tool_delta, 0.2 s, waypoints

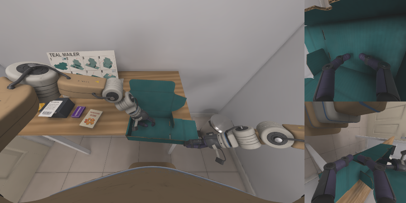R 178 541 145, -74 67 6, -67 -74 5, 9, tips 0 -13 146, 0 13 147. L -20 551 260, 41 91 -3, -91 41 7, 21, tips 0 17 144, 0 -20 147. Base. Head 0 52. Camera 1435, 0 78 62, 100 0 0

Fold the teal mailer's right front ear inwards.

R477506506500500500501t500500500i500500500 L500508509499500500529t500529506i500500500 B500500500
